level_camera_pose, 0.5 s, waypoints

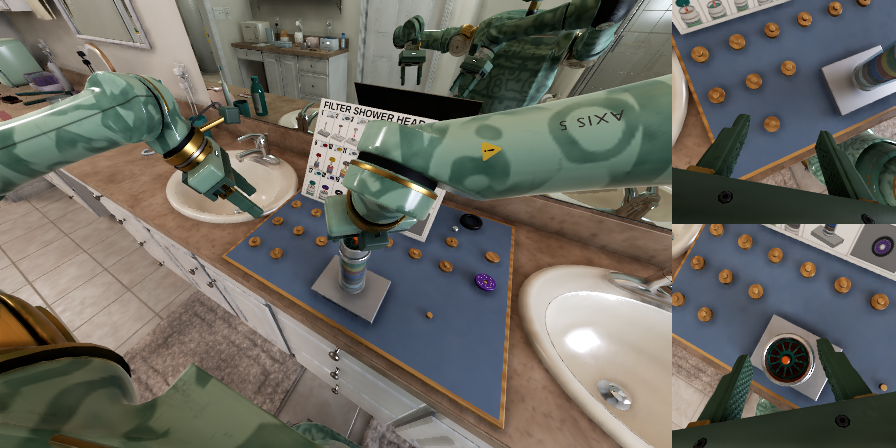R 35 289 265, -8 88 47, 99 0 16, 62. L -167 287 353, 43 88 19, 41 -1 -91, 64. Base. Camera 494, 0 71 70, 100 0 0
R509572316492588547599500516062 L458572338543588519541499409064 B500500500

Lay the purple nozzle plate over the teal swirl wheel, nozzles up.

R509567316
